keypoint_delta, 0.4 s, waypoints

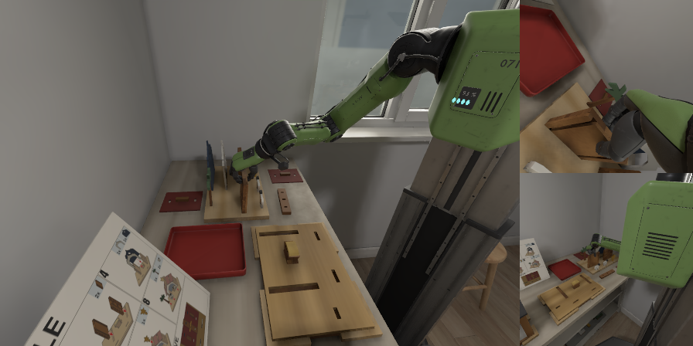R -41 414 681, -6 90 43, -99 0 -12, 13, tips 15 31 124, 24 58 126, 7 58 125, -10 42 59. Base. Camera 536, 2 50 87, 100 -4 0

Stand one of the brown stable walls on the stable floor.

R519458492487496508512496511t501506498i499496499m500497499r500500499 B500500500
